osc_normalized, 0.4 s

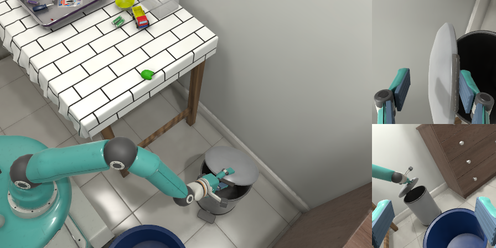R 504 -78 731, 36 93 -7, 83 -36 -42, 96. L 473 729 524, 19 85 -48, 22 -52 -83, 60. Camera 578 347 1600, -32 34 -88, 66 75 5

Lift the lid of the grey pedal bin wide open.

[0.000, 0.000, 0.000, 0.000, 0.000, 0.000, -1.00, -0.194, 0.367, 0.389, -0.040, -0.260, 0.146, -0.25]
